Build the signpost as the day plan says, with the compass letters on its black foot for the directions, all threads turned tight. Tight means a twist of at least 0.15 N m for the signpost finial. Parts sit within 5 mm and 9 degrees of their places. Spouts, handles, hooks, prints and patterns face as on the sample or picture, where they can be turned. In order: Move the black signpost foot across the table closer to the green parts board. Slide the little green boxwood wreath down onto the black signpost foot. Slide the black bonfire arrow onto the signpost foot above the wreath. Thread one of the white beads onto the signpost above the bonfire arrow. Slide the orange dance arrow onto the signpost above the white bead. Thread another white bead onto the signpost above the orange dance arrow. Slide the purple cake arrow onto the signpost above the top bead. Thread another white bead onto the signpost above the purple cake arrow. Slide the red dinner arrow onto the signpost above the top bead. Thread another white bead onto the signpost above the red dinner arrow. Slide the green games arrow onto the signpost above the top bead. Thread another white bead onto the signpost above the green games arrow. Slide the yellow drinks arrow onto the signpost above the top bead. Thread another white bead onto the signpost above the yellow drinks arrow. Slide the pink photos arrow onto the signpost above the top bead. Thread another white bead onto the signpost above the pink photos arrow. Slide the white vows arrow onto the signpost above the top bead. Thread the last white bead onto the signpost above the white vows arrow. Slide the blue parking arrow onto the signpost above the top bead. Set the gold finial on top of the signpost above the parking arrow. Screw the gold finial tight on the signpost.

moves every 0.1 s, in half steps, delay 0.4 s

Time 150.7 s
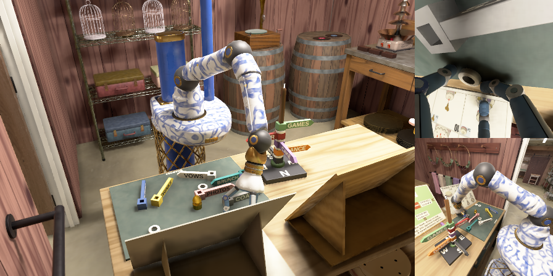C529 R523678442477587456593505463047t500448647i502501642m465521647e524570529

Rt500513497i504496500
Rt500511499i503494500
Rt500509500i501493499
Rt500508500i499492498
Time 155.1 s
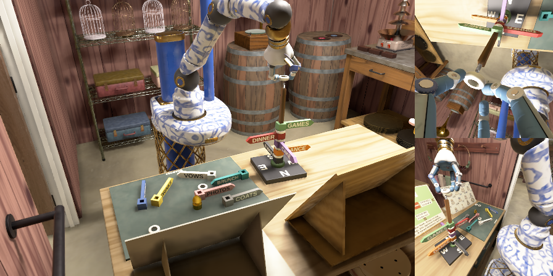C529 R559586515517586548402508521043t500459648i499506643m465521647e511538557

R502542496
R500532500e513504503
R498526501e511504504
R500526500e507502502
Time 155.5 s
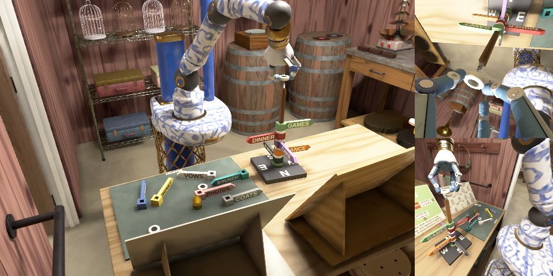C529 R559589515517586548402508521043t500459648i499506643m465521647e512538557

R500528497
R500534500
R500554500
R500574500
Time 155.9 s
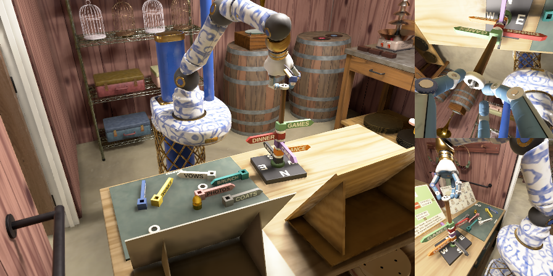C529 R559596515517586548402508521043t500459648i499506643m465521647e513539557

R500586500
R500588500
R500578500
R497564500
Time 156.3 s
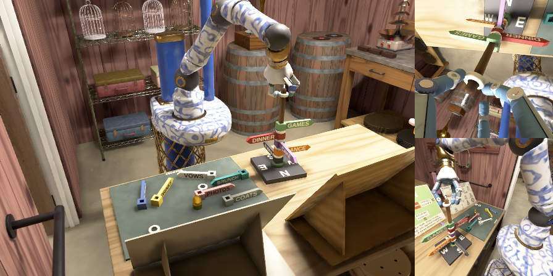C529 R559605515517586548402508521043t500459648i499506643m465521647e515540557

R498544501
R500528500
R500514500
hold
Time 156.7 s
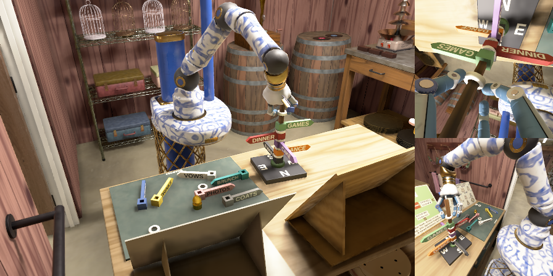C529 R560623515517586549402508521043t500459648i499506643m465521647e519543555

hold
hold
Rt500493500i504503502m501499500
Rt500491501i502501500
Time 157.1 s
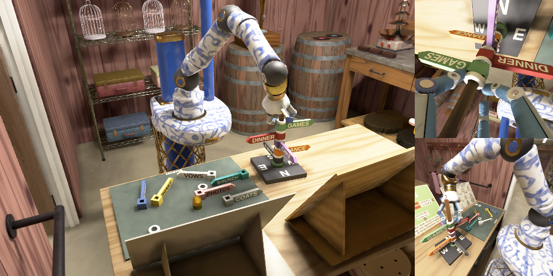C529 R559628515517586548402508521043t500459648i499506643m465521647e520544554

Rt500491500i502501500
Rt500492500i503500500
Rt500495499i504499500
Rt500496499i504498500
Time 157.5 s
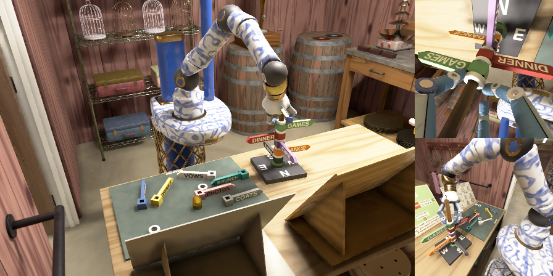C529 R559628515517586548402508521045t500456648i500507643m465520647e520544554

Rt500498499i504498500
Ri504500500
hold
Ri504501501
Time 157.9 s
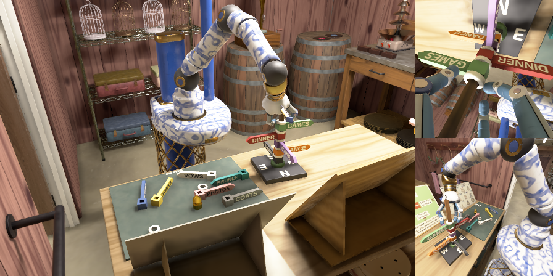C529 R559628515517586548402508521051t500447648i504506643m465520647e520544554

Ri504502501
Ri504502501
R500498497i513507503
R498484481
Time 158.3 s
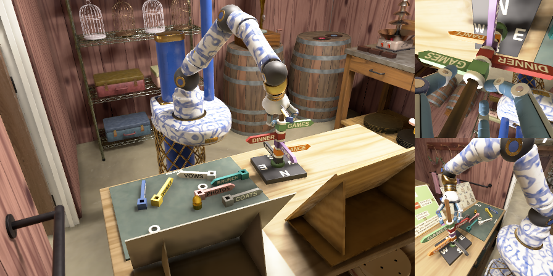C529 R559628515517586548402508521054t500445647i508506643m465520647e520544554

R492470465500498500500
R476464449498484501500
R459470441498466501500
R437490443496446501500
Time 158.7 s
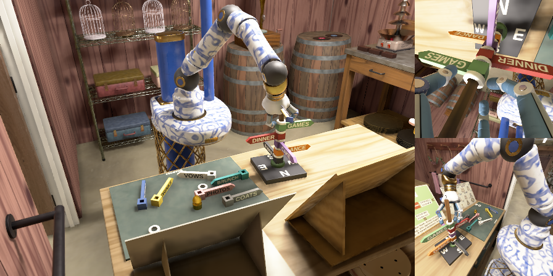C529 R559628514517586548402508521060t500445647i516510645m465520647e520544553

R419512452494432502500i501500500
R411524462493422501500
R409530469494420499500e501504494
R409532471494420499500
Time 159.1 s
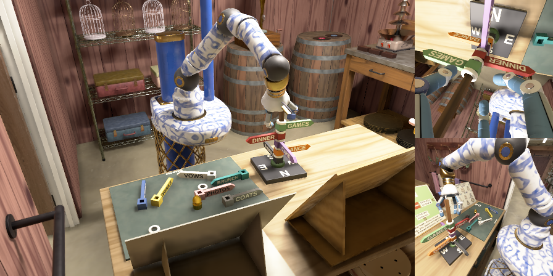C529 R553621503509587549400508505064t500445647i522513646m465520647e519549545

R407534473493420498500
R406536474493420498500
R407536475492420496500
R408538477493420495500
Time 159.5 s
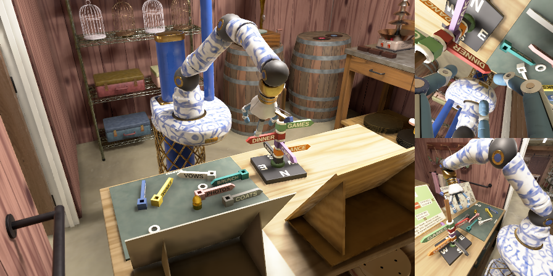C529 R534627495484589542413508452065t500445647i523513646m465520647e519550543

R407538478495418494500
R404540478496418495500
R405540480496420495500
R408542480498420494500
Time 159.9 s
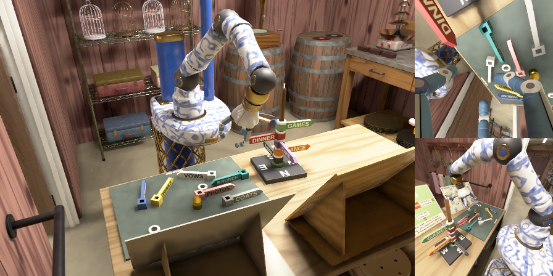C529 R515634489468592524452506412065t500445647i523513646m465520647e513544546

R408544480499420493500
R405544480499420493500
R407544481499420493500
R407546481502420493500
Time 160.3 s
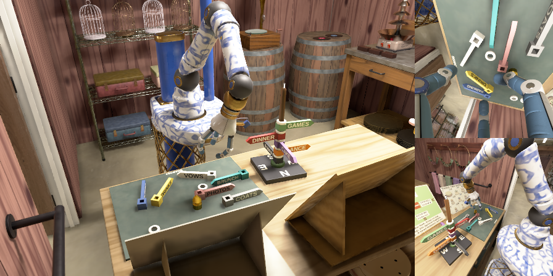C529 R496643483464593501508505400065t500445647i523513646m465520647e504538548

R407548478502420493500
R408548477503422495500
R413546479503424495500
R428538482502438496500
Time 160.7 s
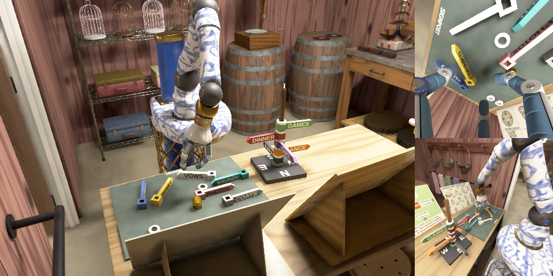C529 R477652478474595483561503421065t500445647i523513646m465520647e491535545

R450528487500454497500
R474516493502474499500
hold
hold
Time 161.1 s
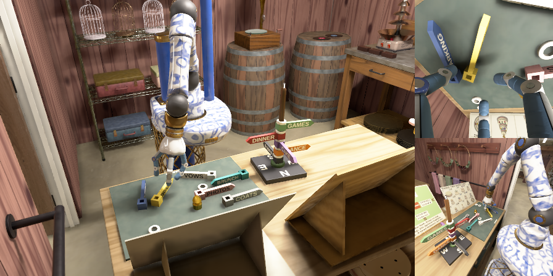C529 R459661473488596475593502464065t500445647i523513646m465520647e470538538

hold
hold
Rt500512500
Rt500524500
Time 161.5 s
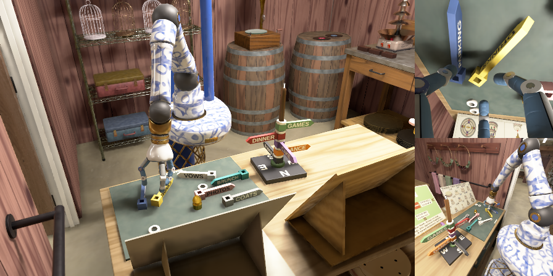C529 R454664471493596474598501479065t500445647i523513646m465520647e464539536

Rt500523500
Rt500519499
hold
hold
hold
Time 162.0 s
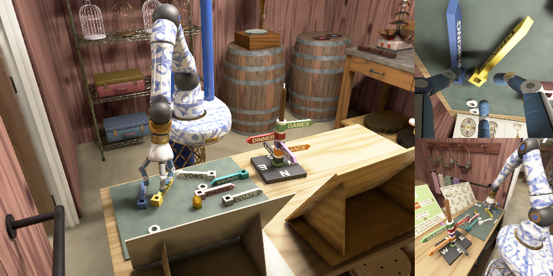C529 R454664471493596474598501479054t500462647i523513646m465520647e464539536

hold
hold
R500528500
R500552500
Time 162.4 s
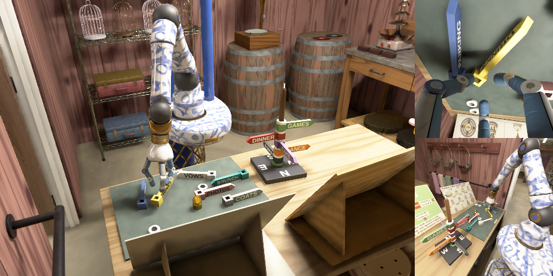C529 R454664471493596474598501479045t500475646i523513646m465520647e464539536

R500554500
R500538500
R500520503
hold
hold
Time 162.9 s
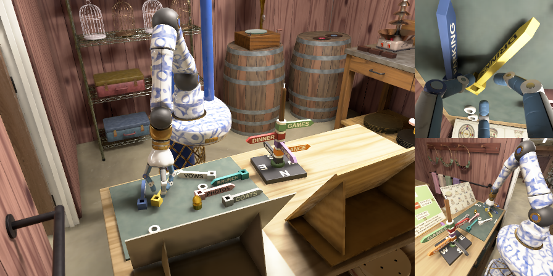C529 R454672471493596474598501479045t500476646i523513646m465520647e464543531

hold
hold
Rt500505501i496498501m505497500
hold
Rt500505501m505497500
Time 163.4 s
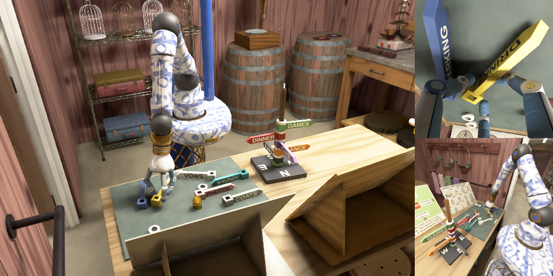C529 R454675471493596474598501479045t500476646i523513646m465520647e464545529

Rt500505501i496498500m505497500
Rt500505501i495497500m505497500
Rt500506500
Rt500508499i495497499m504498500
Rt500509497i494496498m505497499
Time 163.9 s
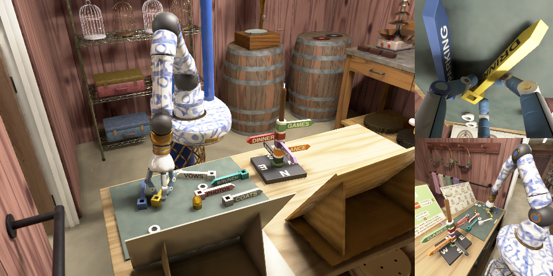C529 R454675471493596474598501479035t500481648i519511647m471517647e464545529

Rt500511496i494494497m505496499
Rt500513495i494492497m505494499
Rt500514493i495490496m505492498
Rt500515492m505491497
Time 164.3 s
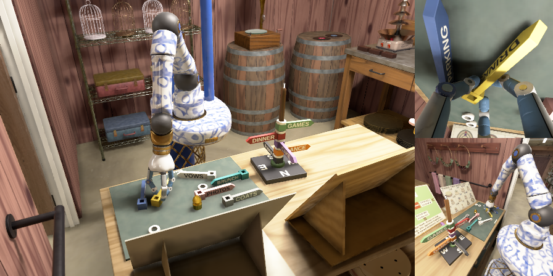C529 R454675471493596474598501479027t500486649i515511648m474517647e464545529

R500496500
R500474500
R502446499500498500500
R507418502500486500500
R514400507500472500500
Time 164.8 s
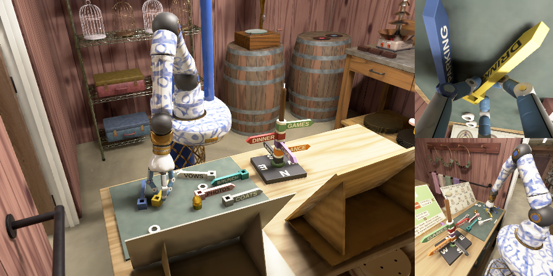C529 R454674471493596474598501479025t500487648i514511648m474516647e464545529

R525390511500460500500
R536388515500454500500
R545392517502452499500
R552396522502450499500
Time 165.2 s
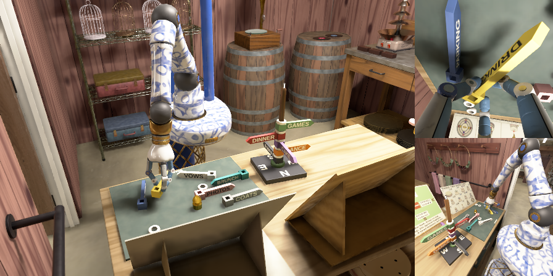C529 R456659472495596473599502488025t500487648i514511648m474516647e462537541

R559402524502450499500
R564406525502450499500
R570412525502452499500
R574414527502450499500
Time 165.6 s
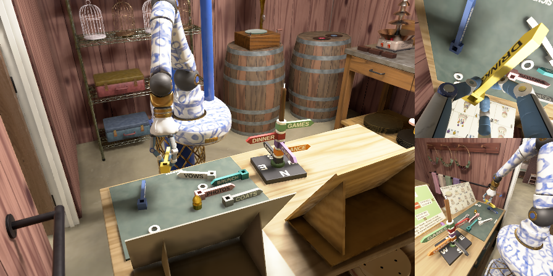C529 R464637476503596473598502521024t500487648i512511647m475516647e462529558

R578418529500450497500
R582422531500450497500
R585428531502452499500
R588432534502452499500
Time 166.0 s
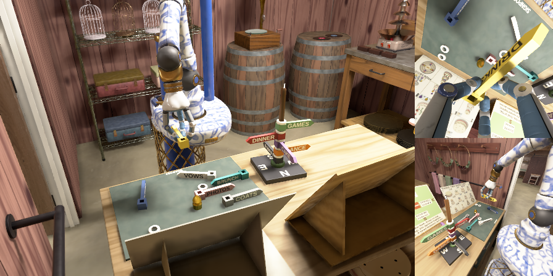C529 R479619482511596476585503553024t500487648i512511647m475516647e470525570

R592436536502450499500
R595440536502450499500
R597446536502450499500
R600450537500452497500
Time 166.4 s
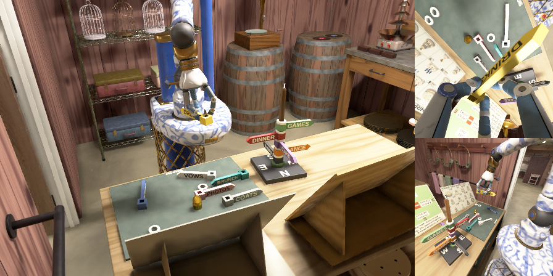C529 R496603489519597482562503579024t500487648i512511647m475516646e476524579

R601456538500452497500
R604460538502452499500
R604468538502452499500
R606474540502450499500
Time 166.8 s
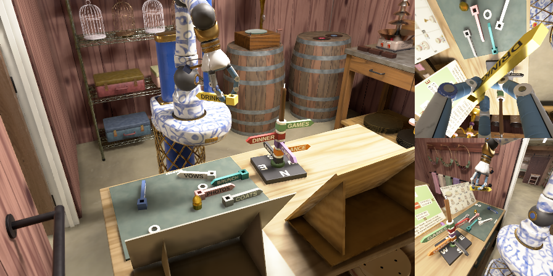C529 R516592497524597489531503595024t500487648i512511647m475516646e478524581

R607482542502452499500
R604488538500454497500
R585494531500462497500
R560498523499472498500
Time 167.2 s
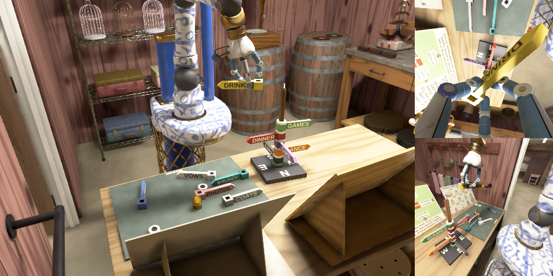C529 R538585506526597499497502600024t500487648i512511647m475516646e478524575

R531500513
hold
R500500500502500499500
hold
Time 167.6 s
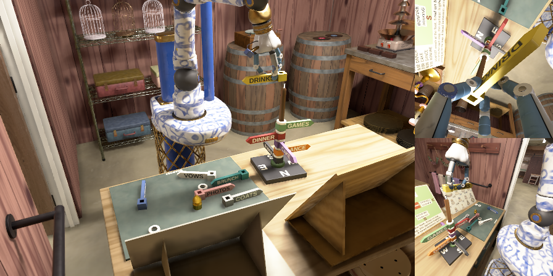C529 R555583513525597506469502595024t500487648i512511647m475516646e479526564

hold
R500512500494496502500
R500526500489494506500
R500534500
